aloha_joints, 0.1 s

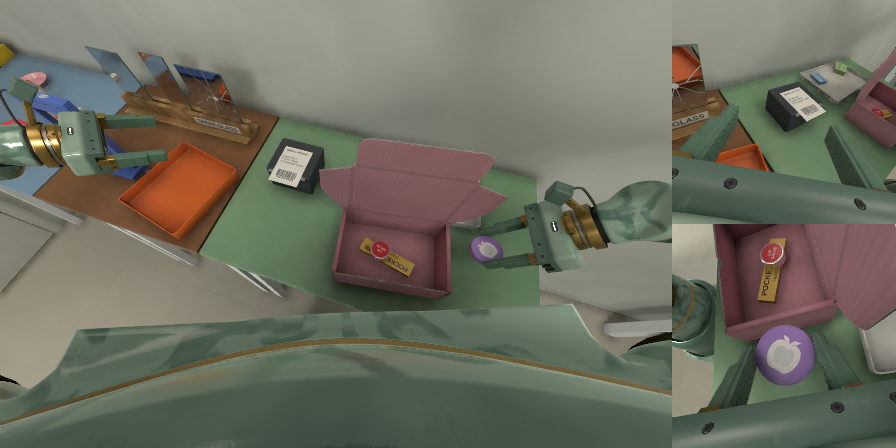R joints 48 98 -79 128 -77 44 -81, 284 -310 126, 8 60 -79, 97 -24 -8, 58. L joints 28 72 -31 93 -53 60 -100, 502 328 226, 42 -84 -35, -89 -45 0, 90. Torso joints 322. Base. Camera 134 -3 576, 43 -2 -90, -5 -100 0
[0.491, 1.256, -0.533, 1.619, -0.928, 1.043, -1.745, 0.82, 0.846, 1.715, -1.377, 2.237, -1.338, 0.765, -1.414, 0.53, 0.322, 0.000, 0.000, 0.000]

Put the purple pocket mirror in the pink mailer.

[0.493, 1.252, -0.536, 1.616, -0.930, 1.045, -1.745, 0.82, 0.812, 1.622, -1.374, 2.336, -1.587, 0.666, -1.094, 0.51, 0.322, 0.000, 0.000, 0.000]
